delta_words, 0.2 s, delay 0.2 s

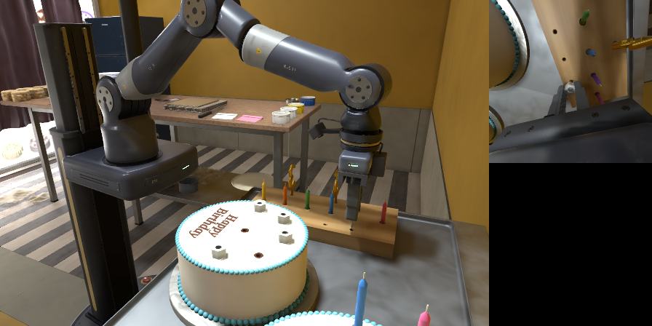R 192 302 552, 0 100 -1, 44 1 90, 19. Base. Camera 378, -1 35 94, 100 2 0

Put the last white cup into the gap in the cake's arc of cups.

R left 34 up 68 near 32 tipaway 0 close 4 B500500500
